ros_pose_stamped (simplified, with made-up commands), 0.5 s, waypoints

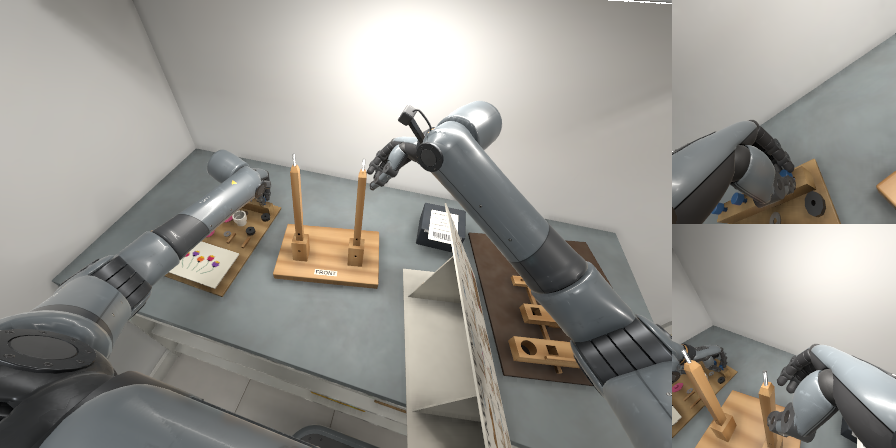R 610 86 286, -26 54 -80, 97 19 -18, 36, tips 17 20 123, 26 73 125, 6 73 125, -15 73 121. L 669 429 71, 0 0 -100, -99 -16 0, 6, tips 17 -35 123, 24 -55 125, 6 -59 124, -13 -40 66. Base. Head 17 49. Camera 125 24 685, 63 20 -75, 30 -95 0
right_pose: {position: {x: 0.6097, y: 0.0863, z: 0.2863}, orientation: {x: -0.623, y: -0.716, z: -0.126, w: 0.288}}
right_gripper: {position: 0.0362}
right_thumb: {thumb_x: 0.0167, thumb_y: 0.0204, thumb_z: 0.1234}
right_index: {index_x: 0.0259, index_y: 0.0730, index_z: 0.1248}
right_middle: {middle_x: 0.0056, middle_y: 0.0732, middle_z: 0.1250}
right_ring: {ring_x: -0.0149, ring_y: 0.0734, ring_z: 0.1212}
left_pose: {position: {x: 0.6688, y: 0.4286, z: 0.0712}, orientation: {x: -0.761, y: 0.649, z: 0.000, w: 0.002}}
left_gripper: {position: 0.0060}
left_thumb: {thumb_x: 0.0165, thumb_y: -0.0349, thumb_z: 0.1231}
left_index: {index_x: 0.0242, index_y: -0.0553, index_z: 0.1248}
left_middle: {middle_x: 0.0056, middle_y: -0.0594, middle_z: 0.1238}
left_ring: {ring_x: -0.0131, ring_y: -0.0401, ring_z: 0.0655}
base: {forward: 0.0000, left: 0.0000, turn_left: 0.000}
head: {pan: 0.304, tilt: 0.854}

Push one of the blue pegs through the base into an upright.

right_gripper: {position: 0.0360}
right_thumb: {thumb_x: 0.0168, thumb_y: 0.0201, thumb_z: 0.1234}
right_index: {index_x: 0.0256, index_y: 0.0731, index_z: 0.1248}
right_middle: {middle_x: 0.0056, middle_y: 0.0733, middle_z: 0.1249}
right_ring: {ring_x: -0.0147, ring_y: 0.0734, ring_z: 0.1212}
left_pose: {position: {x: 0.6688, y: 0.4286, z: 0.0712}, orientation: {x: -0.761, y: 0.649, z: 0.000, w: 0.003}}
left_gripper: {position: 0.0000}
left_thumb: {thumb_x: 0.0195, thumb_y: -0.0579, thumb_z: 0.1131}
left_index: {index_x: 0.0233, index_y: -0.0429, index_z: 0.1189}
left_middle: {middle_x: 0.0056, middle_y: -0.0475, middle_z: 0.1188}
left_ring: {ring_x: -0.0132, ring_y: -0.0401, ring_z: 0.0596}
base: {forward: 0.0001, left: 0.0000, turn_left: 0.000}
head: {pan: 0.306, tilt: 0.853}
